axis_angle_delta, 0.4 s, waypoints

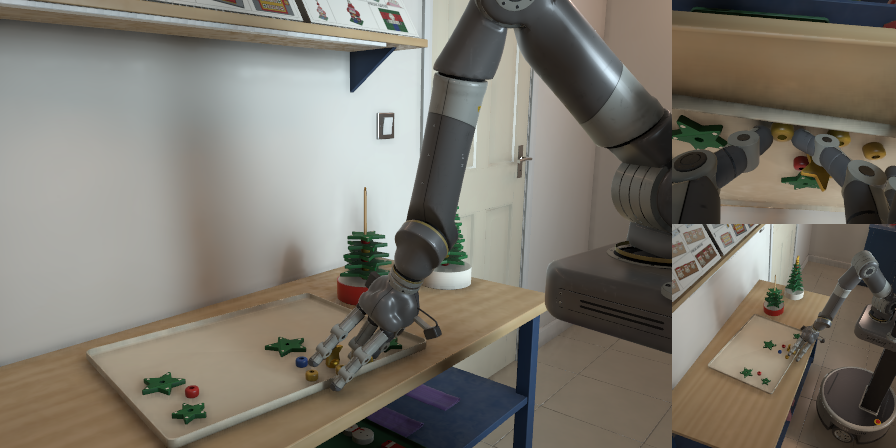R 452 266 29, 46 8 -88, -17 99 0, 18, tips 0 -23 176, 30 115 165, 0 18 178, -30 115 165. Base. Camera -318 916 482, 78 -59 -20, -60 -80 -1

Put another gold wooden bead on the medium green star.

position: 1.7 -1.4 5.9; rotation: 0.90 0.19 -0.39 0.2; gripper: 0.3; thumb: 0.0 0.5 -0.2; index: 0.0 -1.3 0.8; middle: 0.0 -0.7 -0.2; ring: 0.0 -1.1 0.8
base: 0.0 0.0 0.0
